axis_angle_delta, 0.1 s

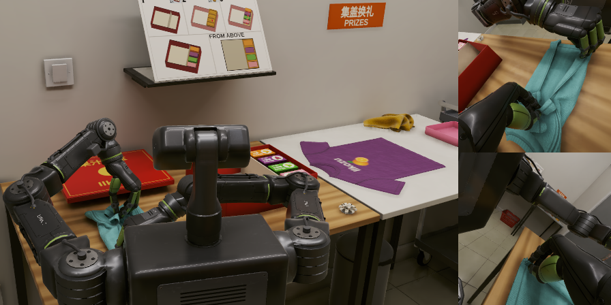R 261 116 24, -10 34 -94, -23 91 35, 0, tips 16 42 123, 22 54 126, 4 54 124, -12 49 122, -27 51 109. L 491 128 38, -9 29 -95, 36 90 24, 0, tips 17 -44 122, 21 -58 126, 4 -54 124, -12 -51 121, -27 -54 110. Base. Camera -805 195 731, 89 -26 -37, -26 -96 4

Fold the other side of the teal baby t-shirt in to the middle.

right position: -0.1 0.1 0.0; gripper: 0.6; thumb: -0.1 -0.8 0.1; index: -0.1 0.6 -0.1; middle: 0.0 0.7 0.1; ring: 0.0 0.8 0.0; little: 0.0 1.0 0.0
left position: -0.1 -0.1 0.1; rotation: -0.98 -0.18 0.00 3.6; gripper: 0.7; thumb: -0.2 1.0 0.2; index: 0.0 -0.2 0.0; middle: 0.0 -0.6 0.2; ring: 0.0 -0.8 0.0; little: 0.1 -0.6 0.0
